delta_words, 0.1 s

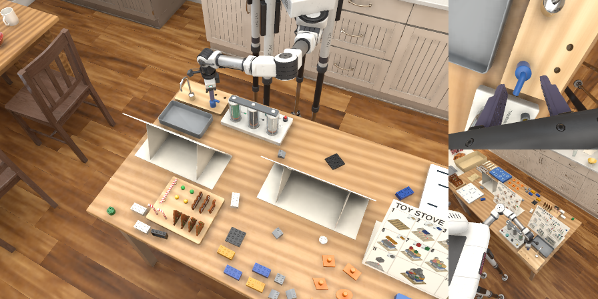R -162 1298 1214, -1 100 0, -14 0 99, 50. Base. Camera 2249, -6 82 56, 100 8 0

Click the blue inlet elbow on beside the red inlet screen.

R down 4 tipaway 0
